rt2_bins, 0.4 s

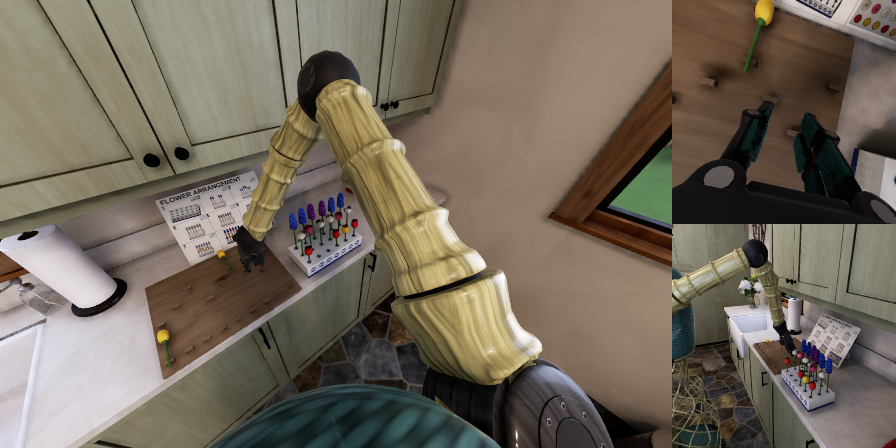R 797 -77 81, 42 6 -91, 13 -99 0, 39. Base. Camera 123 -45 770, 65 -41 -64, -53 -85 0

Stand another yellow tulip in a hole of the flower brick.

0 163 154 127 124 157 126 166 128 128 128
